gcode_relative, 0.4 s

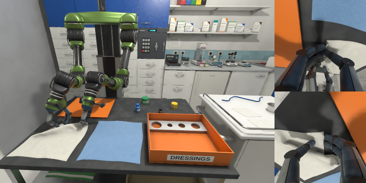R 673 -92 901, -2 1 -100, -85 53 2, 24, tips 0 -22 145, 12 20 146, -12 20 147. L 650 26 909, 0 -30 -96, 100 9 -2, 0, tips 0 13 142, 12 4 144, -12 3 144. Base. Camera 1199 323 1318, -92 -2 -39, -3 100 1

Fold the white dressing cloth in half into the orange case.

T1 G91 G1 X0.4 Y0.0 Z-3.5 A0.0 B0.0 C0.0 S24.0
T2 G91 G1 X0.1 Y-0.3 Z-0.2
